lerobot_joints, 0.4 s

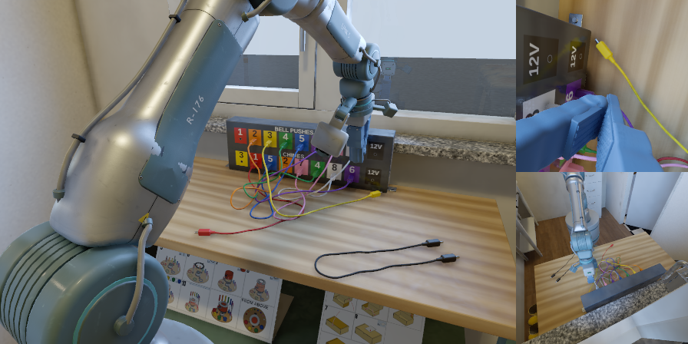R joints -4 38 81 3 44 -97, 733 61 123, 29 6 -95, -94 -14 -30, 0. Torso joints 68. Base. Camera -60 -317 460, 68 61 -40, 66 -75 -3
{"j1.pos": -4.1, "j2.pos": 38.3, "j3.pos": 80.6, "j4.pos": 3.3, "j5.pos": 43.9, "j6.pos": -96.6, "grip.pos": 0, "t1.pos": 67.5, "forward.pos": 0.0, "left.pos": 0.0, "turn_left.pos": 0.0}

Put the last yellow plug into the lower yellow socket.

{"j1.pos": -1.0, "j2.pos": 42.1, "j3.pos": 86.5, "j4.pos": 16.6, "j5.pos": 32.0, "j6.pos": -125.9, "grip.pos": 0, "t1.pos": 67.5, "forward.pos": 0.1, "left.pos": 0.1, "turn_left.pos": 0.0}
